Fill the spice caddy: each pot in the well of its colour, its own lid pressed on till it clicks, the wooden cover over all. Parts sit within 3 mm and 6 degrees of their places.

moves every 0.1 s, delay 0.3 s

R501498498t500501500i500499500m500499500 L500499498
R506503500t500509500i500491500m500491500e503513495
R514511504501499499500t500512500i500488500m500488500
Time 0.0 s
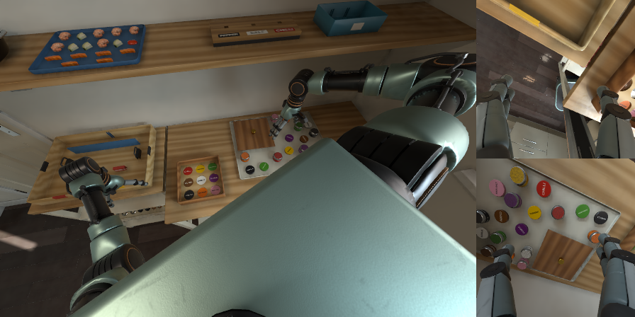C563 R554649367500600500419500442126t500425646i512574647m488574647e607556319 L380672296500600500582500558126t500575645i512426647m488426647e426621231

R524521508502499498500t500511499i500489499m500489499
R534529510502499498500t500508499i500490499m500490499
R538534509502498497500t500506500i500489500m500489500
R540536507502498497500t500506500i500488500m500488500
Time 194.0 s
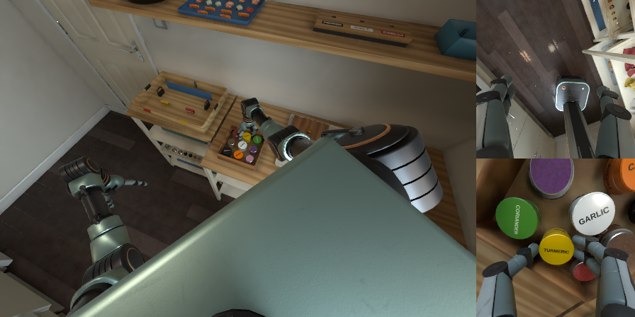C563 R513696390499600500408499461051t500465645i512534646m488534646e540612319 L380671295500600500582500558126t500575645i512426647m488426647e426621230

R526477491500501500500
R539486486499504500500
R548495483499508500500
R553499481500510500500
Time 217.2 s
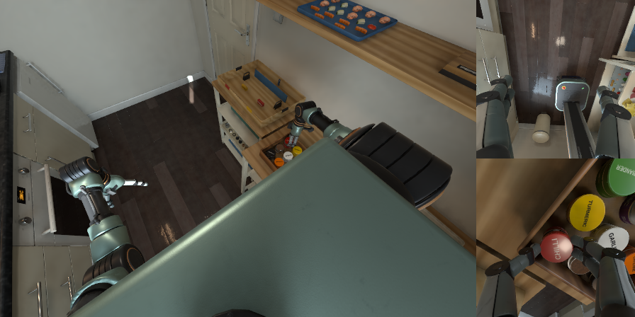C563 R576693380500600499480499402045t500469645i512531646m488532646e590604308 L380671296500600500582500558126t500575645i512426647m488426647e426621231

R500504498
R500504498
R500504498
R500504498
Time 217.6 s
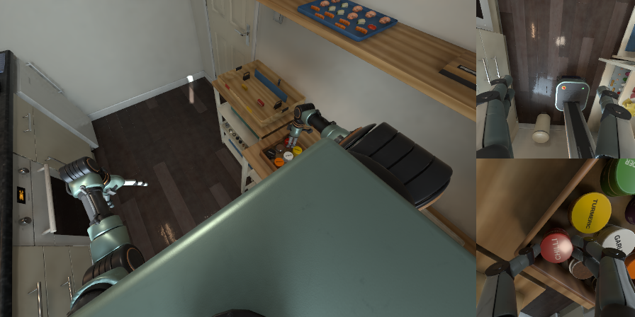C563 R576695381500600499480499402045t500469645i512531646m488532646e588606308 L380671295500600500582500558126t500575645i512426647m488426647e426621231

hold
hold
hold
R500502499t500507498i500495499m500494499
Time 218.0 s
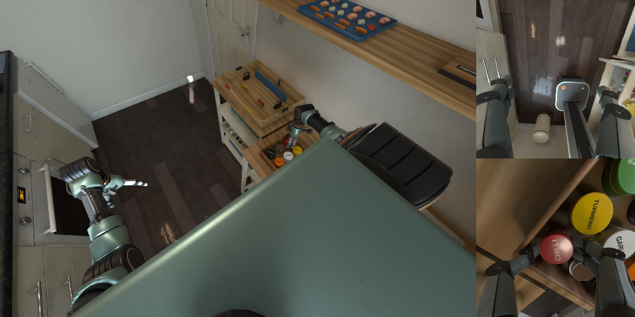C563 R576696381500600500480500402044t500469645i512530646m488531646e587606309 L380672296500600500582500558126t500575645i512426647m488426647e426621231

R500501499t500501500i500499500m500499500
Rt500498500i500501500m500501500
Rt500497500i500502500m500502500
R501500499t500496500i500503500m500503500
R501497499
R501489499
R503480499t500497500m500499500
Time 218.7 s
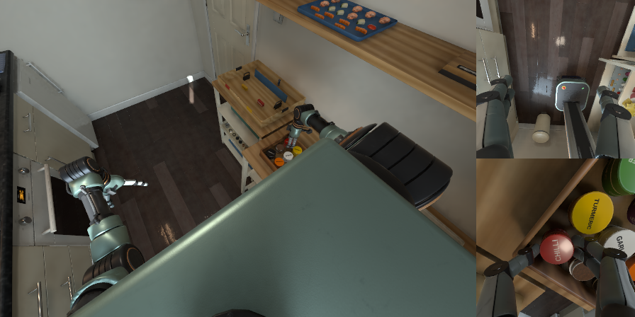C563 R576696381500600500480500402048t500468645i512532646m488534646e587607308 L380671296500600500582500558126t500575645i512426647m488426647e426621231

R512473494i500501500m500499500
R521471488500502501500
R532481483500508501500i500501500m500501500
R541492479499515500500
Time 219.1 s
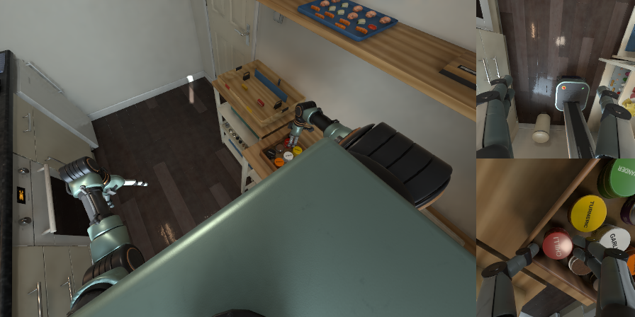C563 R577691380500600500480500402053t500465645i512534646m488535646e590604307 L380671295500600500582500558126t500575645i512426647m488426647e426621230

R544497477499518500500
R543498478500518500500
R543499478500518500500
R542499478500518501500
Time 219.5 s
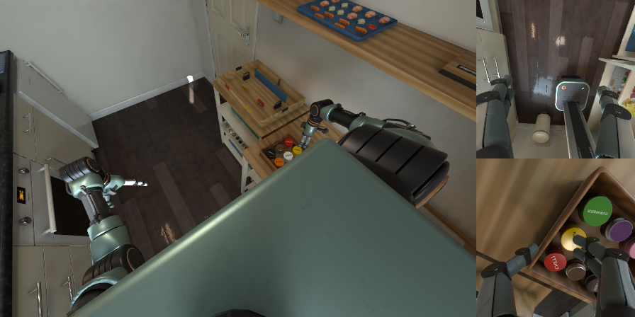C563 R591685373500600499465499406054t500464645i512534646m488535646e604590305 L380671296500600500582500558126t500575645i512426647m488426647e426621231

R536500481500515500500
R526502486500511500500
R514501492
hold
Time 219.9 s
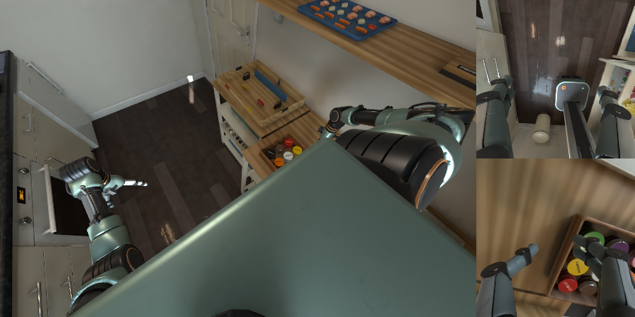C563 R610685364499600499442499419054t500464645i512535646m488535646e612575305 L380671296500600500582500558126t500575645i512426647m488426647e425621231

hold
hold
hold
hold
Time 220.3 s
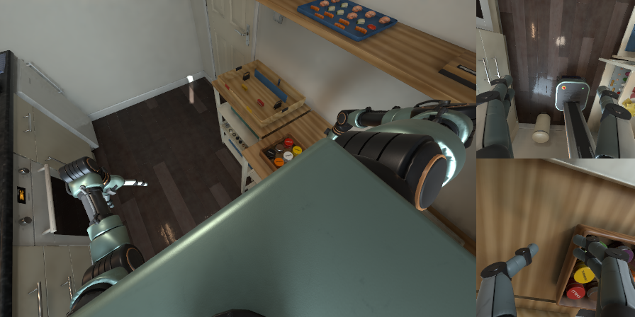C563 R615686362499600499436499423054t500464645i512535646m488535646e613572305 L380671296500600500582500558126t500575645i512426647m488426647e425621231

R499499497500501500500
hold
hold
hold
B500500497
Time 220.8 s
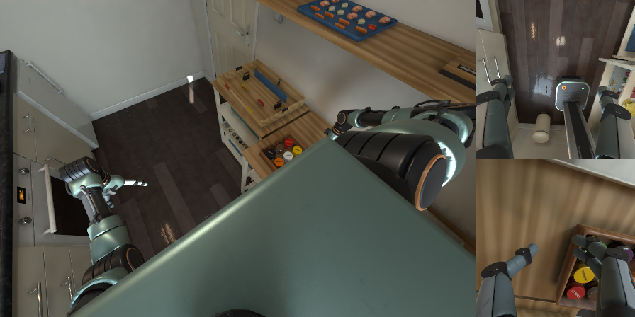C563 R615686362499600499436499424054t500464645i512535646m488535646e613572304 L380671296500600500582500558126t500575645i512426647m488426647e426621231

B498500488
R500498498 B497499475
B495498462
B494498450
B492498441
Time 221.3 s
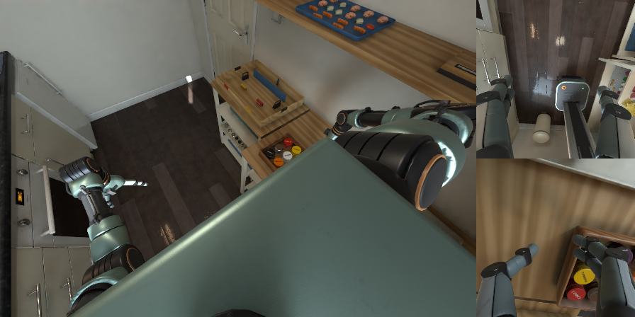C563 R615686362499600499435499424054t500464645i512535646m488535646e614572304 L380672295500600500582500558126t500575645i512426647m488426647e426621231

B491498432
B490497428
B490497426
B491498425
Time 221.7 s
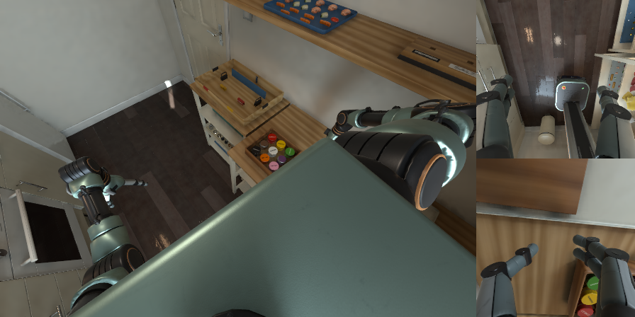C563 R615686362499600499435499424054t500464645i512535646m488535646e614572304 L380671295500600500582500558126t500575645i512426647m488426647e426621230

B491498425
B491498431
B492498439
B493498447
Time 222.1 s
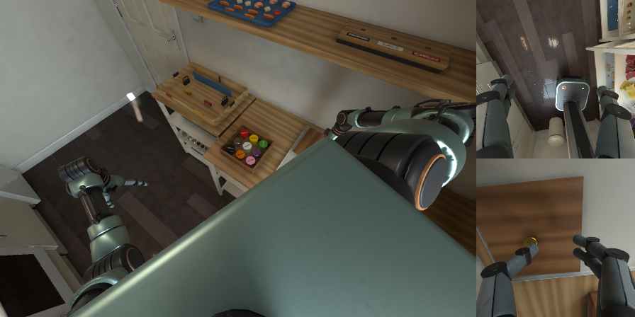C563 R615686362499600499435499424054t500464645i512535646m488535646e613572305 L380671295500600500582500558126t500575645i512426647m488426647e425621231

B495498460
B496499471
B498499484
hold
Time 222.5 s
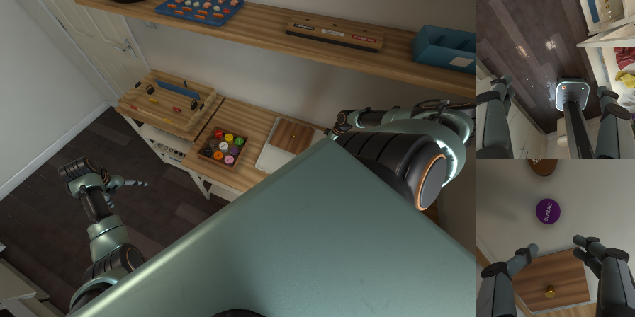C563 R614686362499600499435499424054t500464645i512535646m488535646e613572305 L380671296500600500582500558126t500575645i512426647m488426647e425621231

hold
hold
hold
hold
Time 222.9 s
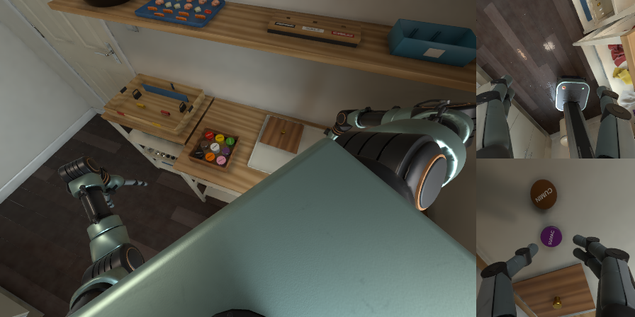C563 R614686362499600499435499424054t500464645i512535646m488535646e613572305 L379671296500600500582500558126t500575645i512426647m488426647e425621231

hold
hold
hold
hold
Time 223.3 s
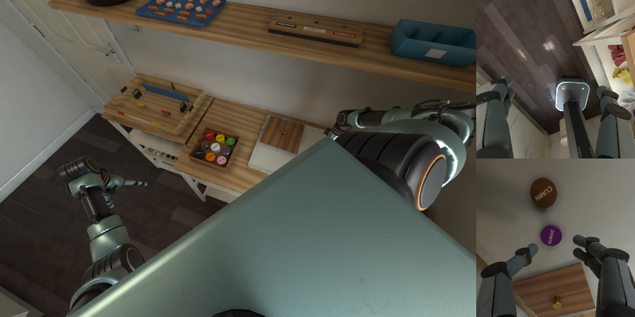C563 R615686362499600499435499424054t500464645i512535646m488535646e614572305 L380671296500600500582500558126t500575645i512426647m488426647e426621231

R500509503500503500500t500496500i500504500m500503500
R501521506501505500500
R499527505501506500500
R499523503
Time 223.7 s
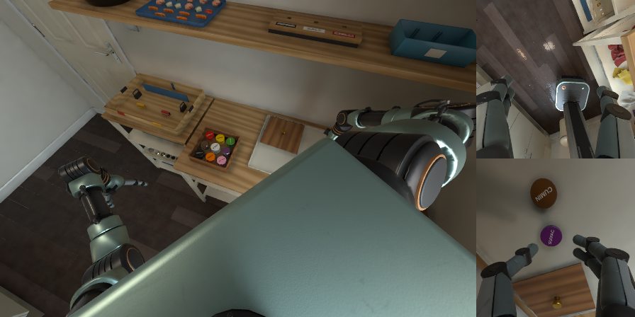C563 R615686362499600499435499424054t500464645i512535646m488535646e613572305 L380671296500600500582500558126t500575645i512426647m488426647e426621231

R499519500500501499500
R500516499
R499515498
R499510498
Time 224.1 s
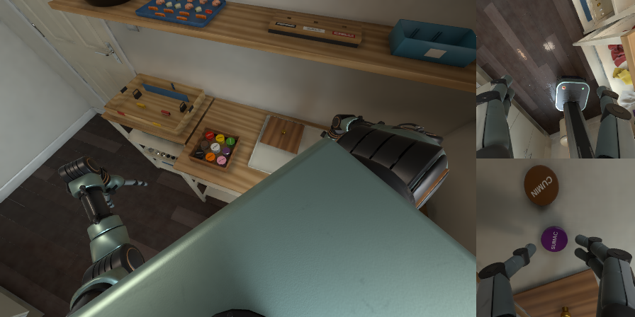C563 R615696365499600500430499428060t500461645i512538646m488538646e607590301 L380671296500600500582500558126t500575645i512426647m488426647e425621231

R500505498
R500502499
hold
Rt500500501
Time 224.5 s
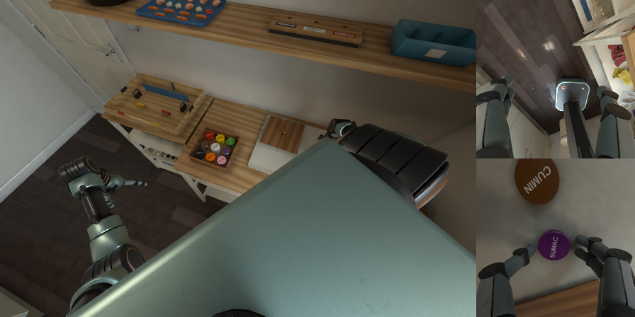C563 R615703364499600499430499428061t500460645i512538646m488538646e602597301 L380671296500600500582500558126t500575645i512426647m488426647e426621231

hold
Rt500505501i500495501m500495501
R500500499t500512500i500488500m500488500
R501501499t500512500i500488500m500488500
R501502499t500502500i500498500m500498500
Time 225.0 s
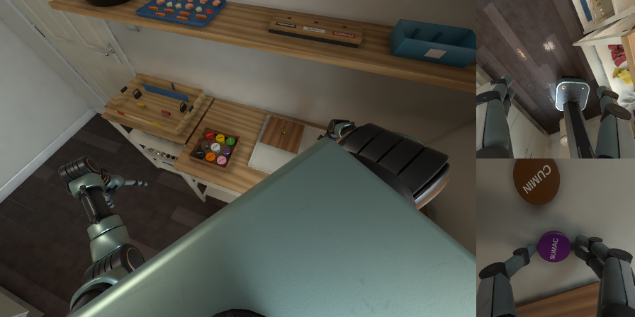C563 R615703365500600499430499428061t500460645i512539646m488538646e601598302 L380671296500600500582500558126t500575645i512426647m488426647e426621231

Rt500504499i500498500m500498500
Rt500506498i500497499m500496499
hold
Rt500508498i500495499m500494499
